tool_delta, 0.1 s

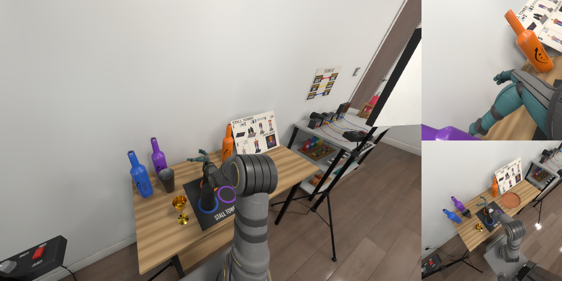R -89 495 590, -89 5 46, 46 18 87, 81, tips 13 -16 100, 18 95 101, 3 95 102. Base. Camera 706, 0 56 83, 100 0 0

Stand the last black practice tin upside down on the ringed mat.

R506486534485499504500t501499500i500501500m500500500 B500500500
